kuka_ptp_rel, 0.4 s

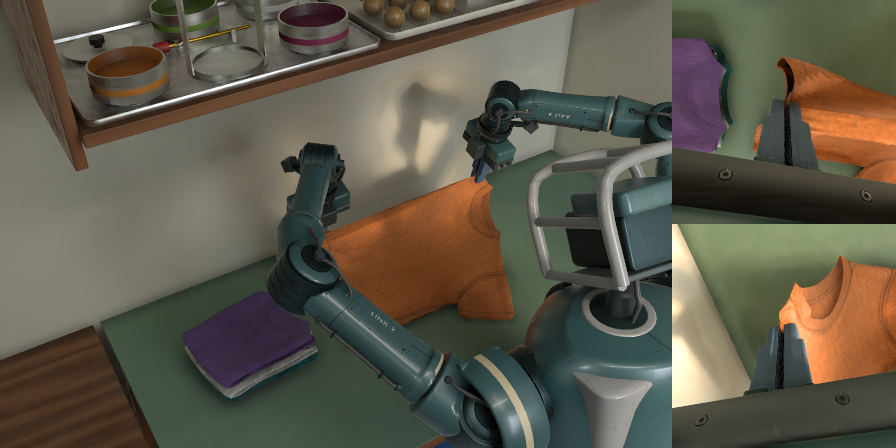R joints 126 32 -118 79 -70 79 -49, 574 -206 196, 26 -1 -97, -96 3 -26, 3. L joints 126 30 -119 76 -64 75 36, 584 185 195, 26 -7 -96, -6 -100 6, 3. Torso joints 260. Base. Camera -451 717 1075, 70 -39 -59, -51 -86 -4

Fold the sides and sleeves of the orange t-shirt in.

R: PTP_REL {A1 -0.16, A2 0.13, A3 -0.33, A4 0.50, A5 -0.15, A6 -0.58, A7 0.28}
R: GRIP(0.0)
L: PTP_REL {A1 -0.42, A2 0.19, A3 0.26, A4 0.34, A5 -0.49, A6 -0.20, A7 0.30}
L: GRIP(2.8)
SET_torso({t1 23.6})
